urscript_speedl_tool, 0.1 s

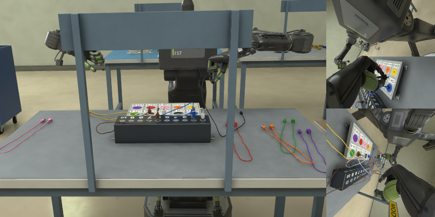R -267 259 1341, 54 51 -67, 79 -1 62, 13, tips 15 27 124, 15 66 125, 6 43 74, -10 40 66, -22 39 59. L 214 339 1453, -32 95 -5, 71 21 -67, 2, tips 13 -35 124, 19 -58 125, 6 -45 62, -11 -43 56, -22 -41 51. Base. Camera 530, -1 31 95, 100 2 0

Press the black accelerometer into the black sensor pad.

speedl(in_tool([0.000, 0.000, 0.000, 0.00, 0.00, 0.00]), a=5) # right
rq_move(221) # right
set_thumb([0.000, 0.000, 0.000]) # right
set_index([0.000, 0.000, 0.000]) # right
set_middle([0.000, 0.000, 0.000]) # right
set_ring([0.000, 0.000, 0.000]) # right
set_little([0.000, 0.000, 0.000]) # right
speedl(in_tool([-0.222, -0.112, 0.113, 0.02, -0.78, 0.63]), a=5) # left
rq_move(255) # left
set_thumb([0.011, -0.003, 0.001]) # left
set_index([0.000, 0.000, 0.000]) # left
set_middle([0.000, 0.000, 0.000]) # left
set_ring([0.000, 0.000, 0.000]) # left
set_little([0.000, 0.000, 0.000]) # left
set_base([0.000, 0.000, 0.00])
